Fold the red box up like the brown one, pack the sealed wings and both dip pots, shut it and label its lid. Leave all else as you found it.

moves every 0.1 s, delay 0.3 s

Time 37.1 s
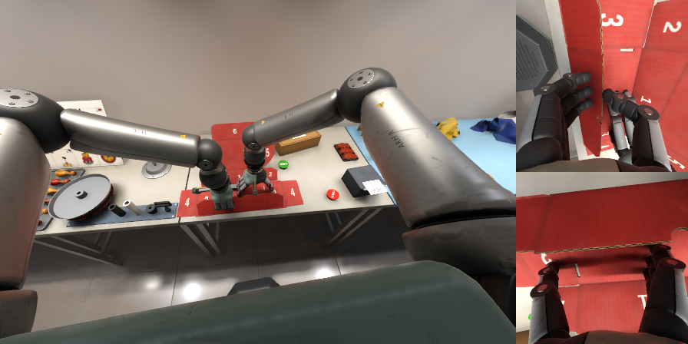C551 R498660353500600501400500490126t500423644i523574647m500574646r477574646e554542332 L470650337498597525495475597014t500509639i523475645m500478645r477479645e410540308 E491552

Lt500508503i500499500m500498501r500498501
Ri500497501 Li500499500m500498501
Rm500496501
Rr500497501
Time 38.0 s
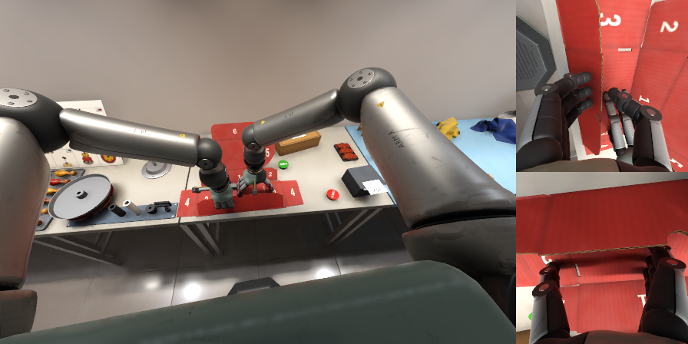C551 R498660353500600501400500490126t500424645i523574647m500574646r477574647e554542332 L470649338498597526495474596023t500518643i523476646m500478646r477480646e410540308 E491552

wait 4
Rm500496501
Ri500496501r500496500
L501501498499500500500
Rt500510504m500496502 L502496488496500500500
Rr500497501 L503491477493500500500
Rm500495502 L504489471491500499500t500499500i500502500m500501500r500501500
Ri500496502r500497502 L503486472490499499500
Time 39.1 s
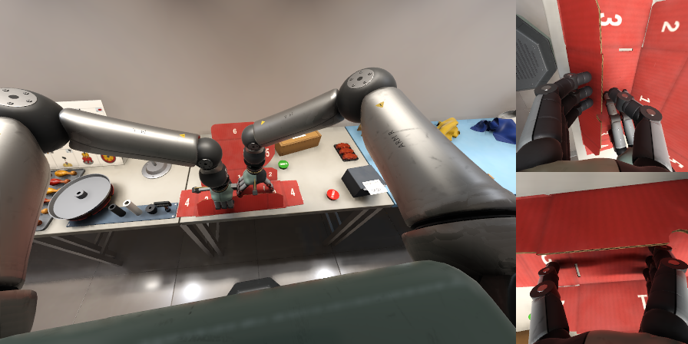C551 R498660353500600501400500490126t500424644i523574646m500574646r477574646e554542332 L470649337499597525495475597023t500519643i523476646m500478646r477479646e410540308 E491552

Rm500495502r500497502 L498477481487495497500t500498500i500502500m500502500r500502500
L493469489485490494500t500497500i500502500m500502500r500503500
L484479488487481489500t500496500i500503500m500503500r500503500e460496478
Rt500510504 L477494483492474485500t500503502i500499501m500500501r500499501
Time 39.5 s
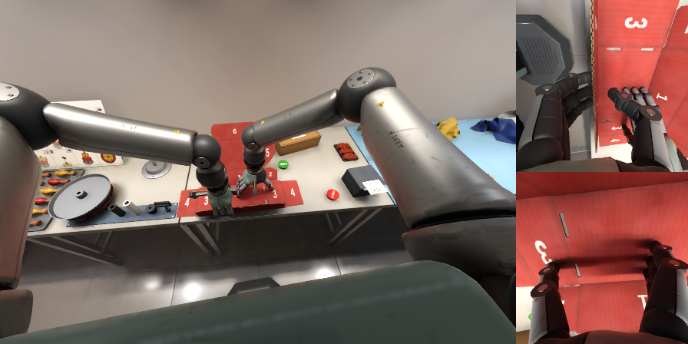C551 R498660353500600501400500490126t500424645i523574646m500574646r477574646e553542332 L471643325500599511494489599022t500518643i523477646m500478646r477480646e408537307 E491552

L473502479494470484500i500502501m500502501r500500501
L473503478495469484500t500499500i500501500m500502500r500502500
L475504479495470484500t500503501i500503500m500502500r500501500
Rt500511504m500495502 L485503487497481490500t500502501
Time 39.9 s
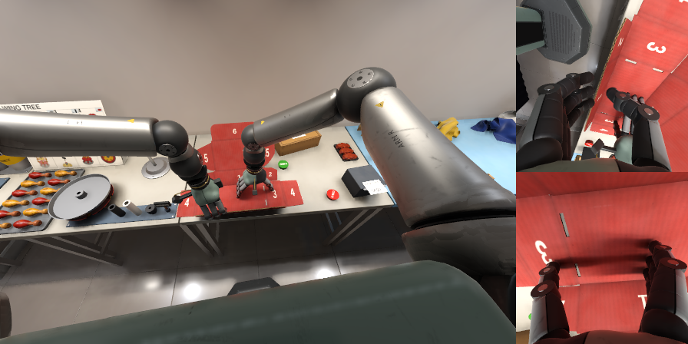C551 R498660353500600501400500490126t500424645i523574646m500574646r477574646e553542332 L464637319517599498464508593019t500517644i523479646m500480646r477481646e392536297 E491552

Ri500496502 L495501496i500502500
Ri500496502r500498501 Lt500501500
R502500501500500500500 L502500501500500500500
hold
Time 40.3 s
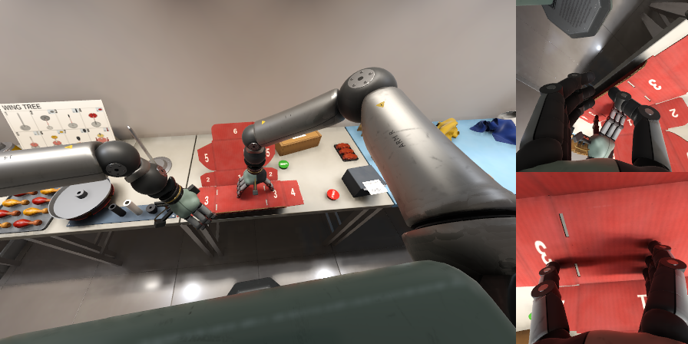C551 R499660353500600501400500490126t500424645i523574647m500574647r477573647e555542332 L456638313535594502437522574020t500519645i523481646m500482647r477482647e371545277 E491552

hold
R500502498t500507502r500501500
Rt500506502m500498501 L501499499
Rt500505501i500498500m500499500
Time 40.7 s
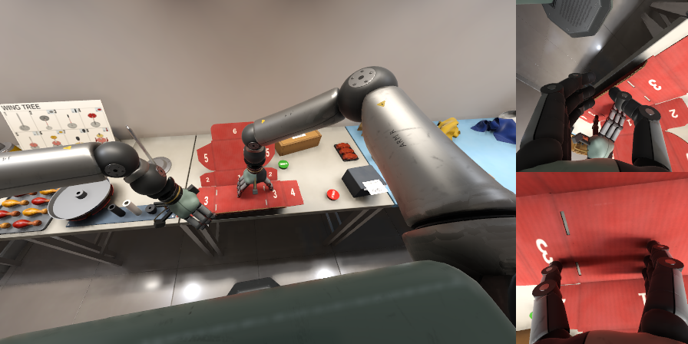C552 R499660353500600501400500490126t500428646i523573648m500572648r477573647e554542331 L456638312535594502437522574020t500520645i523482646m500482647r477482647e370545275 E491552

R500506497t500504501 L498500496499496498500
R500512495499499501500t500503501i500499500m500501500 L493501492497490495500m500501500r500501500
R501513495t500503502r500501499 L486506490494481492500t500497500i500503500m500503500r500503500
Rt500503502 L481513489490474489500t500496498i500502499m500502499r500502499
Ri500501500m500502499 L480518491486471488500t500500501i500499500m500501500r500501500
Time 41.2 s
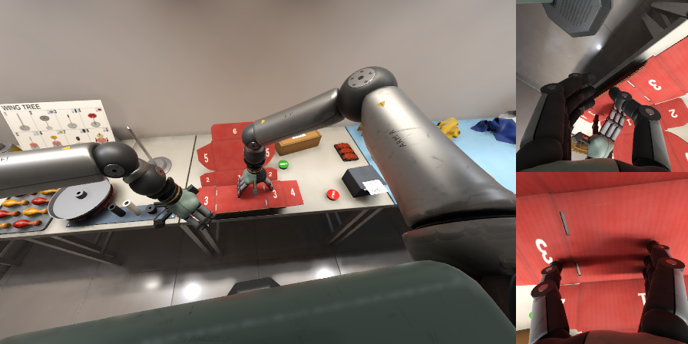C552 R498660353500600501400500490126t500427646i523572647m500571648r477573647e554542331 L455638312536593502435523573020t500520645i523482646m500482647r477482647e369546274 E491552

Rm500503499 L481520493484471488500t500499500i500502500m500501500r500501500
Rt500503501i500502499 L483520494484472489500t500494498i500503499m500503499r500503499
Rt500503501m500504498 L485519494485474490500t500500501i500499500m500500501r500499500
Rt500502501i500503499 L488515494488479492500t500501500i500499500m500499500r500499500
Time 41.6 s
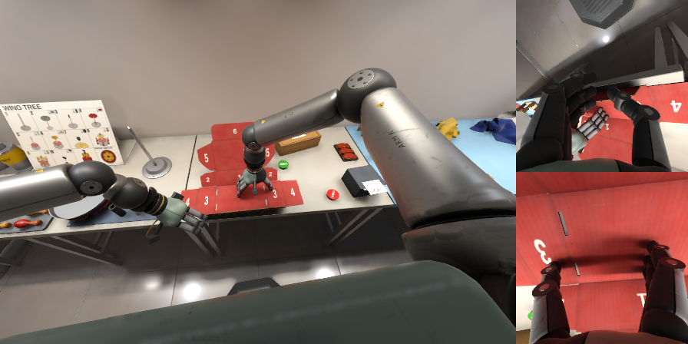C551 R498660354500600501401500490126t500426646i523572647m500571648r477574647e554542332 L448643308548588504420542542016t500517644i523483646m500484646r477485646e361552260 E491552

Rm500504498 L491511496492485494500t500496499i500502500m500502500r500502500
Rm500504499 L495506498495491497500t500501500i500500501m500501500r500500501
Ri500503499 Lt500498499r500500501
Rt500502501m500502499 Lt500502501i500500501
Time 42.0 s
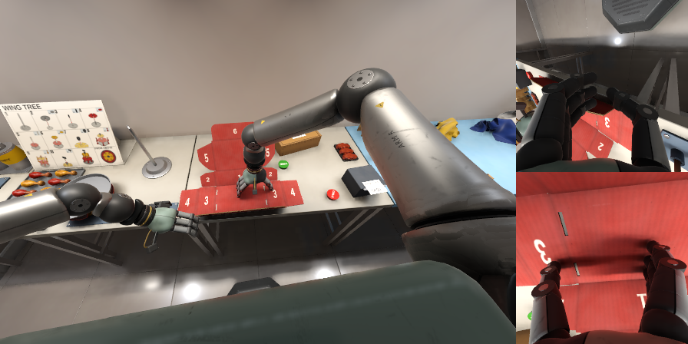C551 R498660354500600501401500490126t500426645i523572647m500572647r477574646e554542332 L442650305559580506420559500014t500516645i523484646m500484647r477485646e358557248 E491552

Rm500501500 Li500501500
hold
hold
Ri500503499m500499500
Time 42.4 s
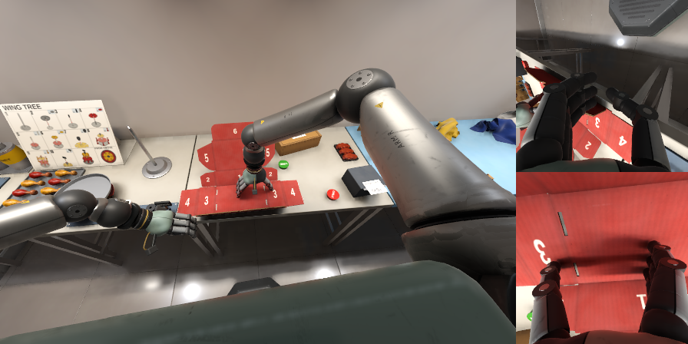C551 R498660354500600500401500490126t500425645i523573647m500576646r477574646e554542332 L440652305561579507422561490013t500516645i523485647m500485647r477485647e358558246 E491552

Rr500500501 L502500501
Rt500502500
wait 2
Rt500502501m500498501
Rr500499500 L502502503
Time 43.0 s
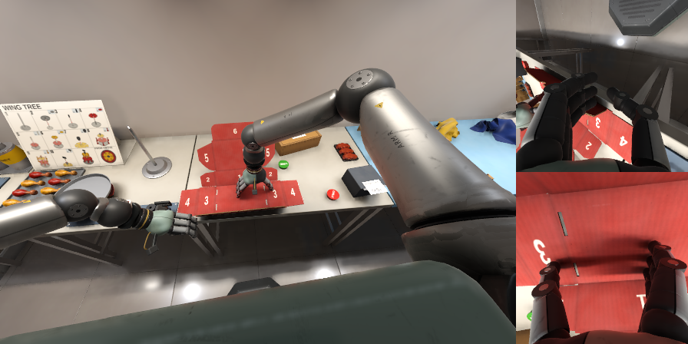C551 R498660354500600501401500490126t500425645i523574646m500576646r477574647e554542332 L441652305561579507422561491013t500516645i523485647m500485647r477485647e358558247 E491552

L504510511e504500516
R503512496m500498501 L505514522
L502509533500500500500
Rm500498501 L502502538
Rm500497501 L509498538
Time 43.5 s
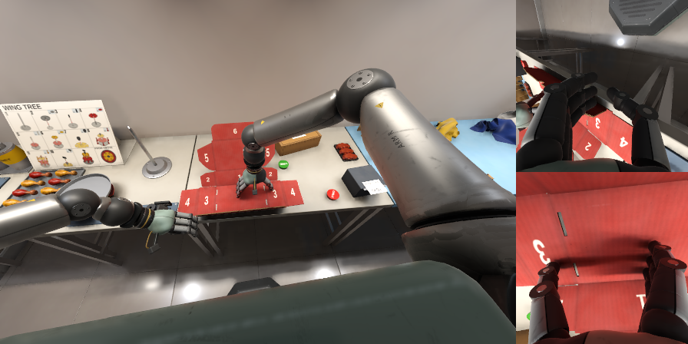C551 R498660354500600501401500489126t500424644i523574646m500575646r477574647e554543333 L441654307561579507422561491013t500516645i523485647m500485647r477485647e359558250 E491552

Rt500503502r500500499 L516497536
L519499536r500499500
L522501533
L527501522
